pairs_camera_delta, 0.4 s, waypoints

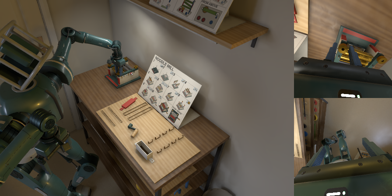R -330 227 870, 0 75 66, -39 60 -69, 110. L -198 -180 1641, 0 76 66, -69 -47 55, 35. Base. Camera 1854, 0 -76 -65

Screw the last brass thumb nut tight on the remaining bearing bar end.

R: position x=+1 y=+0 z=+0 | L: position x=+1 y=-2 z=+0 rotation rx=-0.2 ry=-38.4 rz=-33.5 grip=+7 | base forward=+0 left=+0 turn_left=+0.0
